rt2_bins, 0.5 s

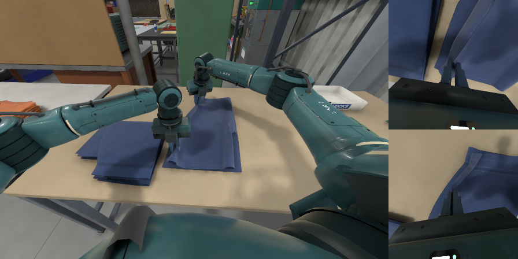R 667 -249 64, 30 1 -95, 1 -100 -1, 3. L 417 -70 54, 0 0 -100, -30 -96 0, 9. Base. Head -20 43. Camera 107 -29 428, 69 -25 -68, -34 -94 0

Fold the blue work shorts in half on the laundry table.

0 128 128 128 128 128 128 244 128 129 105 128 128 130 242 128 128 128 128 128
